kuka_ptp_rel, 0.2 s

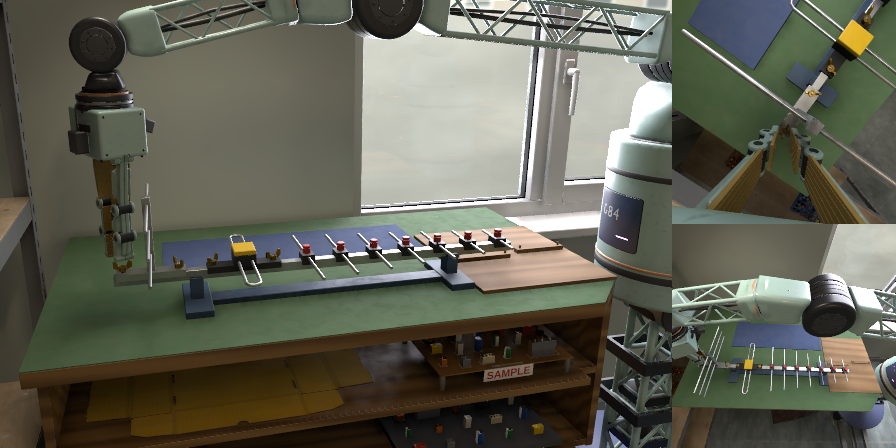R joints 0 79 25 0 76 151, 1146 1 924, 0 0 -100, -48 88 -1, 22. Torso joints 223. Base. Camera 1039 1135 1293, -23 -93 -29, -97 24 0

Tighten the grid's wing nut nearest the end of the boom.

PTP_REL {A1 0.04, A2 1.01, A3 -2.38, A4 0.10, A5 1.54, A6 -18.26}
